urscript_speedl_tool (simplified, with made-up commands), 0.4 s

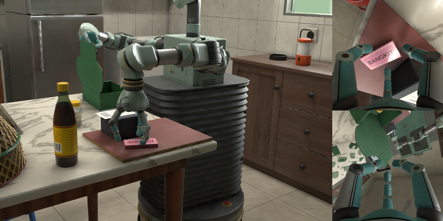R -347 228 1871, 25 19 -95, 57 -82 -2, 26, tips 0 -21 147, 18 10 147, -18 10 147. L -92 410 1138, 0 100 1, -98 0 -19, 74, tips 0 45 147, 39 -23 146, -39 -22 147. Base. Camera 453, 1 27 96, 100 -2 0

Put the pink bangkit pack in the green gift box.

right: speedl(in_tool([0.000, 0.000, 0.000, 0.00, 0.00, 0.00]), a=5)
right: rq_move(209)
right: set_thumb([0.000, 0.000, 0.000])
right: set_index([0.000, 0.000, 0.000])
right: set_middle([0.000, 0.000, 0.000])
left: speedl(in_tool([0.000, 0.000, 0.023, 0.00, 0.00, 0.00]), a=5)
left: rq_move(124)
left: set_thumb([0.000, -0.005, -0.001])
left: set_index([-0.005, 0.003, 0.000])
left: set_middle([0.006, 0.002, 0.001])
set_base([0.000, 0.000, 0.000])
